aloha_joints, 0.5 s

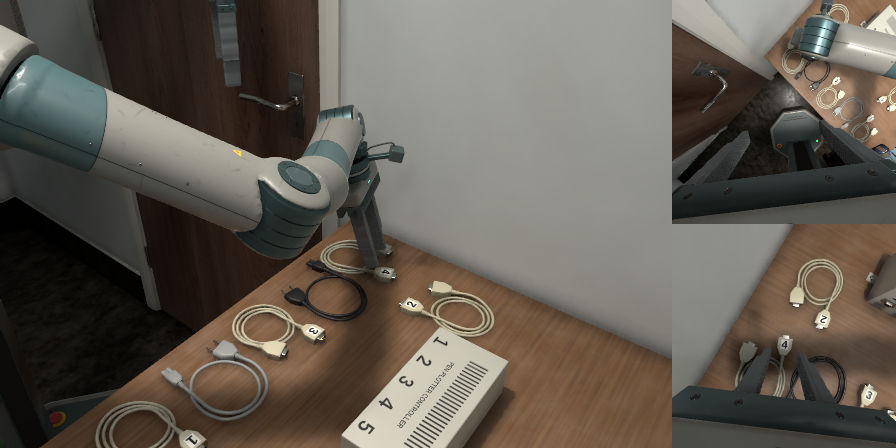R joints 59 15 -83 81 -135 87 -80, 657 -61 58, 23 -15 -96, -54 -84 1, 48. L joints 133 20 -124 129 116 -55 88, 428 78 401, 0 0 -100, 0 -100 0, 128. Torso joints 838. Camera 342 -934 763, 22 79 -57, 96 -26 0
[2.322, 0.351, -2.162, 2.249, 2.028, -0.969, 1.539, 1.00, 1.031, 0.255, -1.450, 1.419, -2.358, 1.520, -1.393, 0.37, 0.838]

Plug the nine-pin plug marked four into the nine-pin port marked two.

[2.324, 0.352, -2.162, 2.254, 2.028, -0.967, 1.542, 1.00, 1.024, 0.257, -1.455, 1.411, -2.365, 1.501, -1.397, 0.37, 0.838]
